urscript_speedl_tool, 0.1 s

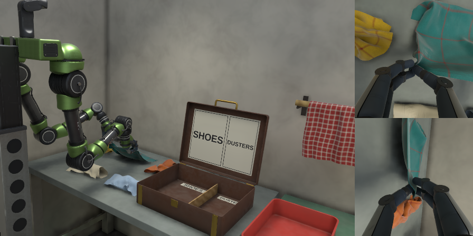R -233 632 1792, 29 63 72, 23 -78 58, 0, tips 0 -4 146, 12 5 147, -12 5 147. L -406 637 1915, 13 97 19, 82 0 -58, 0, tips 0 5 143, 12 -8 145, -12 -3 144. Base. Camera 1532, 1 23 97, 100 -5 0

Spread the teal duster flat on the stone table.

speedl(in_tool([0.021, -0.107, -0.024, 0.15, -0.04, 0.00]), a=5) # right
rq_move(255) # right
set_thumb([0.000, 0.000, 0.000]) # right
set_index([0.000, 0.000, 0.000]) # right
set_middle([0.000, 0.000, 0.000]) # right
speedl(in_tool([-0.099, -0.001, 0.046, -0.01, -0.14, 0.00]), a=5) # left
rq_move(255) # left
set_thumb([0.000, 0.000, 0.000]) # left
set_index([0.000, 0.000, 0.000]) # left
set_middle([0.000, 0.000, 0.000]) # left
set_base([0.000, 0.000, 0.00])
